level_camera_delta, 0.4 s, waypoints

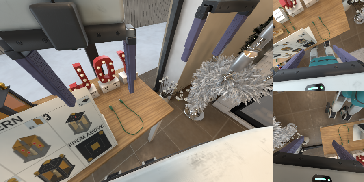R 234 156 315, 0 100 0, -96 0 -29, 128. L -82 166 142, 0 100 0, 96 0 29, 128. Base. Head -17 48. Camera 487, 0 75 67, 100 0 0

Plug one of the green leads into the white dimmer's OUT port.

R501499498500500500500 L500500499500500500500 B524500511
